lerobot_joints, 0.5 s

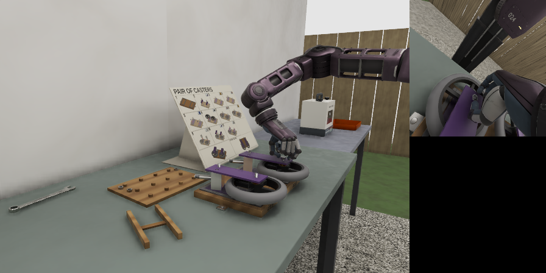R joints 98 26 -119 82 137 -81 -118, 433 -79 77, 0 1 -100, -94 35 1, 10, tips 14 23 90, 15 56 92, 5 36 62, -8 34 56, -18 33 50. Torso joints 641. Base. Camera 371 726 307, 34 -92 -21, -94 -35 1
{"j1.pos": 97.7, "j2.pos": 26.0, "j3.pos": -119.2, "j4.pos": 82.4, "j5.pos": 137.1, "j6.pos": -80.6, "j7.pos": -118.5, "grip.pos": 13, "thumb_x.pos": 14.1, "thumb_y.pos": 23.3, "thumb_z.pos": 90.5, "index_x.pos": 14.7, "index_y.pos": 55.9, "index_z.pos": 92.1, "middle_x.pos": 5.4, "middle_y.pos": 36.3, "middle_z.pos": 61.9, "ring_x.pos": -8.4, "ring_y.pos": 33.6, "ring_z.pos": 55.6, "little_x.pos": -17.8, "little_y.pos": 32.7, "little_z.pos": 50.4, "t1.pos": 641.4, "forward.pos": 0.0, "left.pos": 0.0, "turn_left.pos": 0.0}

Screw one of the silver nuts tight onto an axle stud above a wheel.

{"j1.pos": 98.0, "j2.pos": 26.0, "j3.pos": -119.2, "j4.pos": 82.6, "j5.pos": 136.9, "j6.pos": -80.7, "j7.pos": -118.0, "grip.pos": 7, "thumb_x.pos": 14.1, "thumb_y.pos": 28.3, "thumb_z.pos": 90.5, "index_x.pos": 14.7, "index_y.pos": 49.9, "index_z.pos": 92.1, "middle_x.pos": 5.4, "middle_y.pos": 37.1, "middle_z.pos": 61.3, "ring_x.pos": -8.4, "ring_y.pos": 33.8, "ring_z.pos": 55.1, "little_x.pos": -17.6, "little_y.pos": 32.7, "little_z.pos": 50.6, "t1.pos": 641.4, "forward.pos": 0.0, "left.pos": -0.1, "turn_left.pos": 0.0}
